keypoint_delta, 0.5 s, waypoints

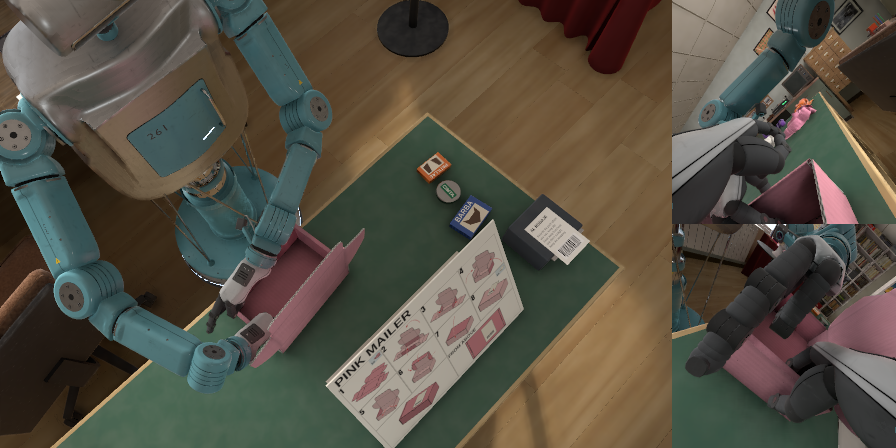R -250 1119 192, 0 100 0, 66 0 75, 4, tips 17 35 124, 26 53 124, 5 55 123. L -312 1067 235, -24 88 -41, 45 48 76, 0, tips 32 -78 95, 29 -110 121, 5 -41 64. Base. Camera 1949, -8 92 37, 100 9 0

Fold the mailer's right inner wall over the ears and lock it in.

R499504500501500505495500498t500526489i493483491m499496498 L498508500500500500500500500t500500500i500500500m501501500 B500500500
